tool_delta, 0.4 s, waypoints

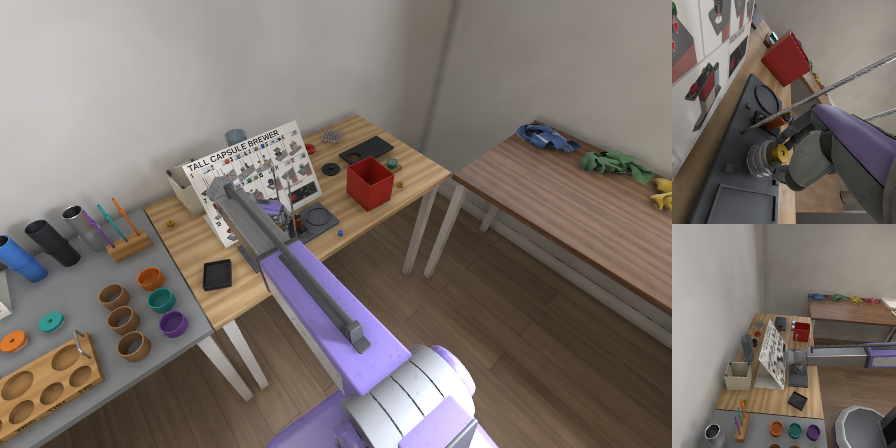R -189 820 707, 23 95 -20, 92 -15 37, 25, tips 13 27 122, 24 66 123, 6 67 123, -8 28 66, -17 31 57. Base. Camera 894, 0 75 66, 100 0 0

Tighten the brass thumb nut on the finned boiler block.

R498499501475513414503t501498500i500502500m500502500r499501505l500500505 B500500500
